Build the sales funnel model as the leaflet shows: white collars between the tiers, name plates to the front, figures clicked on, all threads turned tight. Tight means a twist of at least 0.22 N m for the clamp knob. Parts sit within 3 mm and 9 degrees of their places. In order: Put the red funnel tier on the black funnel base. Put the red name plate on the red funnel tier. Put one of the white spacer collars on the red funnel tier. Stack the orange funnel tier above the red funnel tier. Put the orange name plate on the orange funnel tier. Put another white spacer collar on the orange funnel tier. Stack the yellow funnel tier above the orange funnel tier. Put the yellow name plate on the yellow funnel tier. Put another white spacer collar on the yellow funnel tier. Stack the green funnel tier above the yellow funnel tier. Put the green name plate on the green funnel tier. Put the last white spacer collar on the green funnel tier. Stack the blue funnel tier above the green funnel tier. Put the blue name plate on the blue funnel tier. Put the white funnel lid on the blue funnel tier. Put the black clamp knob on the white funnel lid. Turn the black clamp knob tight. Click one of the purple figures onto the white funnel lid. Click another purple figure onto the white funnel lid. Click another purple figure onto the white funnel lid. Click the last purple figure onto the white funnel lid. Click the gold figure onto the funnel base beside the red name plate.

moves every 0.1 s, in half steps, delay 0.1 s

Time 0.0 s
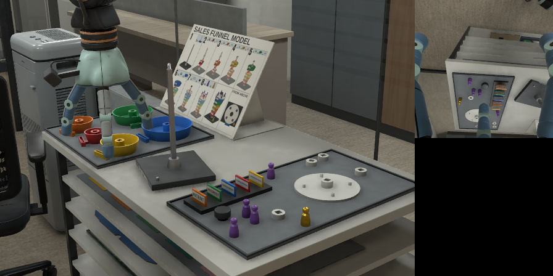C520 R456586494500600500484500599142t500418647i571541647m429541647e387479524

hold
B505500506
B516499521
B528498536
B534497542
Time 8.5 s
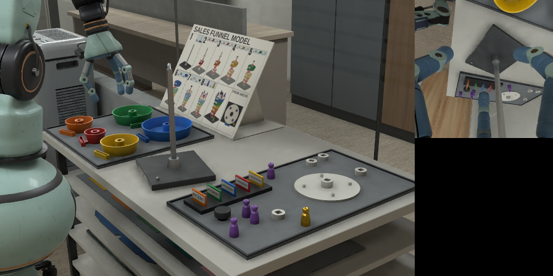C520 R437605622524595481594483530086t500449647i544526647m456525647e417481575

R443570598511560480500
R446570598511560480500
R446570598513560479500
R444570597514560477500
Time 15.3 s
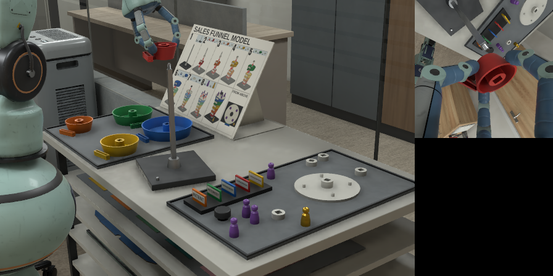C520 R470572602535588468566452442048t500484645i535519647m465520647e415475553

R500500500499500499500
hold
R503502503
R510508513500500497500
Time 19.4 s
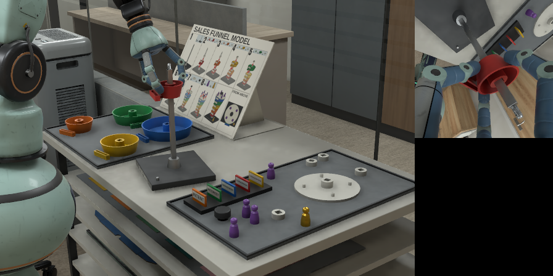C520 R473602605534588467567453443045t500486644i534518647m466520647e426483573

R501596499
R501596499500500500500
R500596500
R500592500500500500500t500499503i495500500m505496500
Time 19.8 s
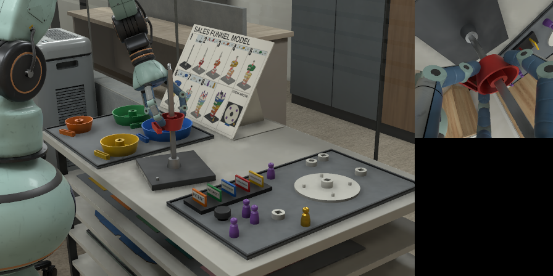C520 R473622605533588466567453443045t500486644i534518647m466520647e434492586

R499578499t500501502i493500499m507495499
R499560499500500500500i491500499m508495499
R500540500t500501501i488500498m510496498
R501526499i487500498m511497498
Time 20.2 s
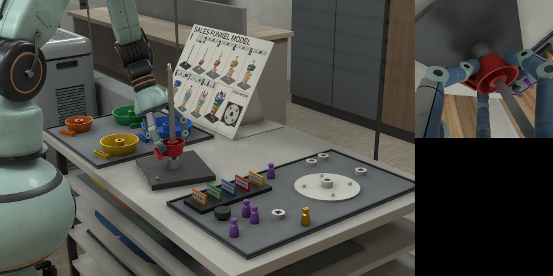C520 R472636605533588466567452443045t500485647i533519647m465518647e438501595

R501512499i487500498m512499498
hold
hold
Rt500495498i508505500m492504500
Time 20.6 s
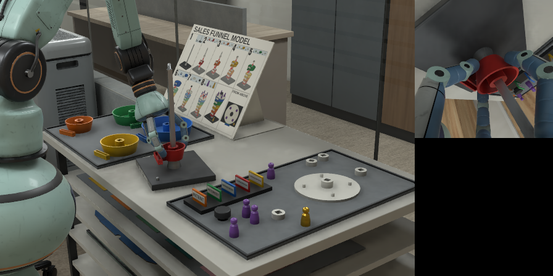C520 R472637605534588466567452443046t500485648i533519647m466518647e439502595

Rt500495499i510506501m490505501
Rt500495499m490505501
Rt500494499i510505500m490505500
Rt500493499i508504499m493505499
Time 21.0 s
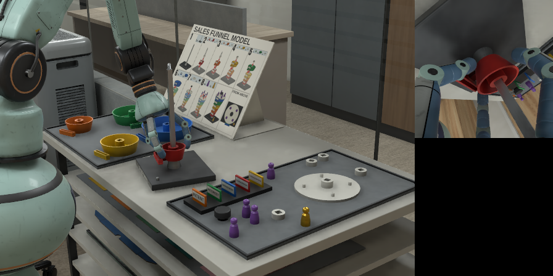C520 R473637605533588466567452443064t500479647i543525648m456523648e439502595

Rt500492500m495505499
hold
hold
hold
R489480509t500486500i489493499m511494499
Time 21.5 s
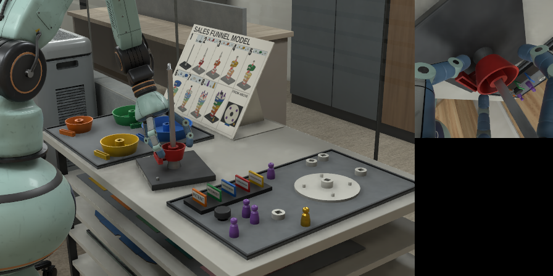C520 R473637605533588466567452443078t500471647i549528647m451528647e439502595

R475460523t500486500
R454448544
R449450560500496503500i496498500
R502466566499482513500
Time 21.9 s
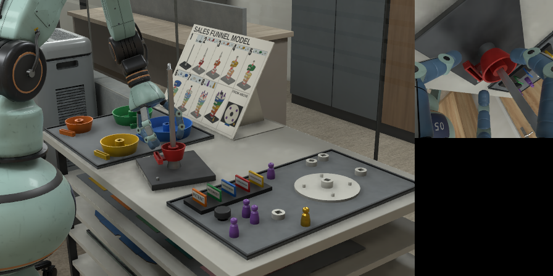C520 R465629612534588467567453443071t500458647i538522646m461522646e431496594

R568484565496468521500
R609496554497462525500
R619502542500458525500
R620504512502450527500
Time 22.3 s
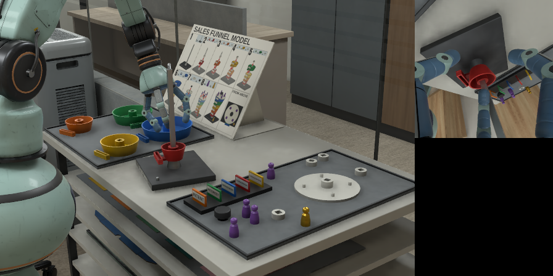C520 R480625625527592472585464462071t500457647i538522646m462522646e440501594

R616504477503442528500
R594504433506442525500
R566506399507446524500
R539506381506450520500
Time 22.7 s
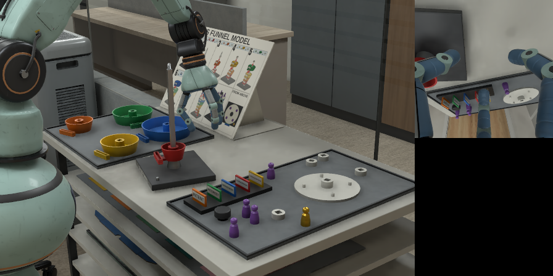C520 R502627617516597483599483499071t500457647i538522647m462522646e451501583

R527504375506454517500
R525504375507456516500
R525506375509456514500
R525506381507458513500
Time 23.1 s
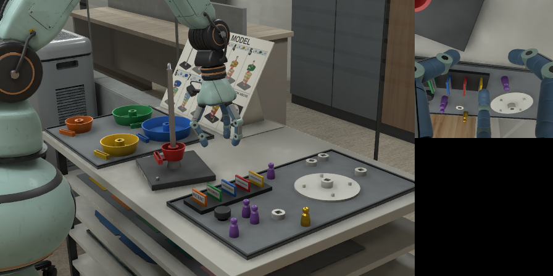C520 R508628591508599493595495532071t500457647i538522647m462522646e456497568

R520504391506462511500
R515504414506470508500
R512502439504478507500
R505502469501486504500
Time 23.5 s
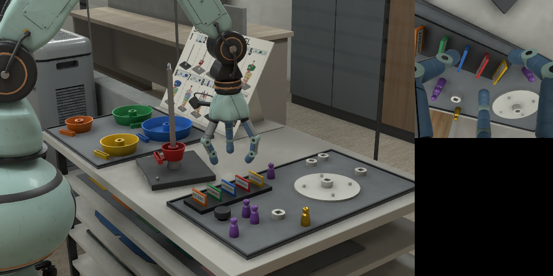C520 R512629570501600500584499554071t500457647i538522647m462522646e460496558

hold
R500500500
hold
R500502500
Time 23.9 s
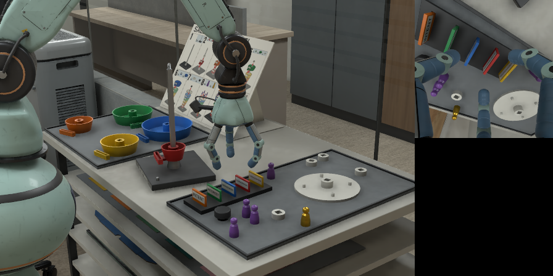C520 R512629567500600500582500557071t500457647i538522647m462522646e461497557

R503514497
R506530494
R507544493
R504552493499500499500
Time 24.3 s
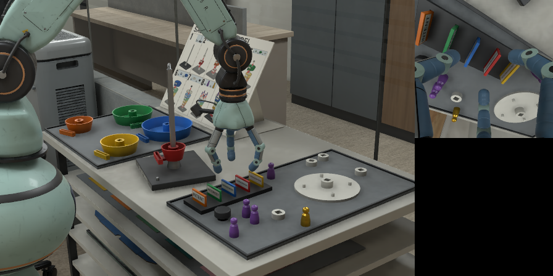C520 R513633566500600500582500557071t500457647i538522647m462522646e465500558

R503546494
R501534499
R500518500
hold
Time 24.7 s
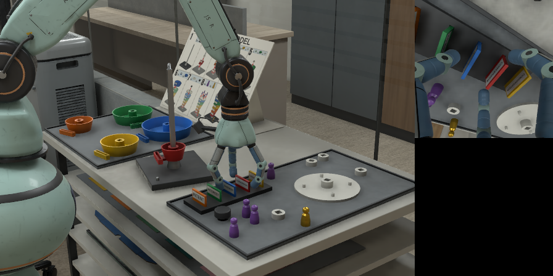C520 R514642565500600499582500557071t500457647i538522647m462522646e469505558

hold
hold
Ri491495500m508495501
hold
Ri491495500m508495500
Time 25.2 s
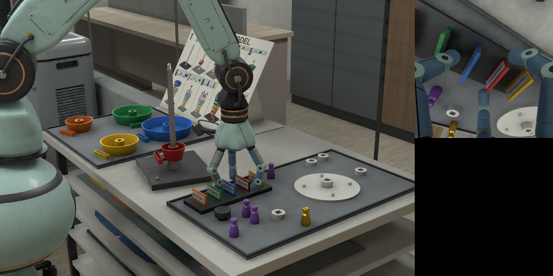C520 R513642565500600499582500557066t500457647i534520647m465520647e469505558

Ri494496500m507496500
Ri491495500m510495499
Ri490496499
Ri488497498
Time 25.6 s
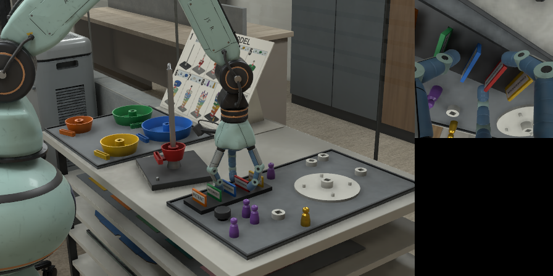C520 R513642565500600500582500557059t500457647i531516648m469516648e469505558

Ri485497496
R500502500i484498496
Ri483499496
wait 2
R501484499
R499466499
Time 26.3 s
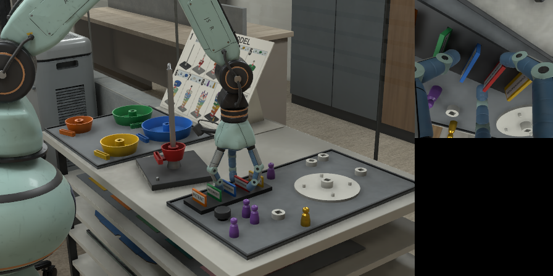C520 R514641566500600500582500557058t500457647i528516648m467515648e468504558

R487444499500502500500
R470430502500504500500
R432438503500508500500
R398456506500510500500
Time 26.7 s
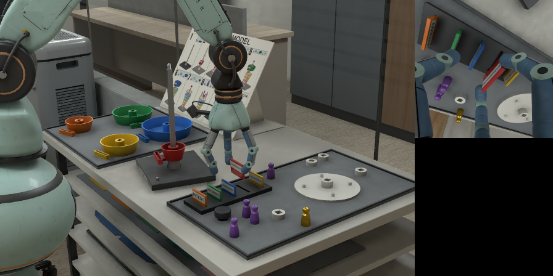C520 R506628566501600500584499555058t500457647i527516648m466514648e457494557

R383464508499512501500
R380466508500512503500
R381470518500514503500
R384478535500514503500
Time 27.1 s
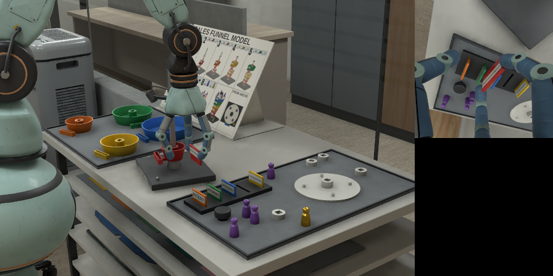C520 R480621568501600499588499547058t500457647i527516648m466514648e439482556

R400494561500516503500
R417508584501516501500
R446522598501516501500
R471528598500514503500
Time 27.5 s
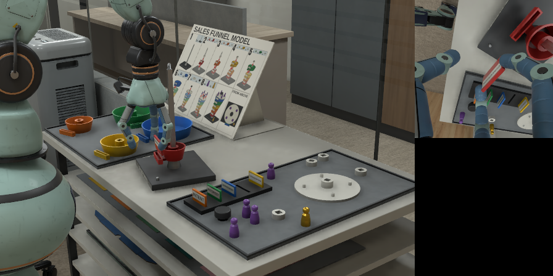C520 R463622584501600499593499536058t500457647i527516648m466514648e432481562

R488528581500510503500
R498522559501506501500
R500514531
R500506511
